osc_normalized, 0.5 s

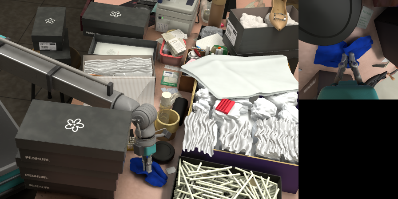R 960 365 773, 34 -11 -93, 94 11 33, 2. Camera 1658 -247 1913, -57 48 -67, 59 80 7

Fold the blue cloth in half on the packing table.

[0.063, -0.044, 0.211, 0.079, -0.558, -0.129, 0.86]
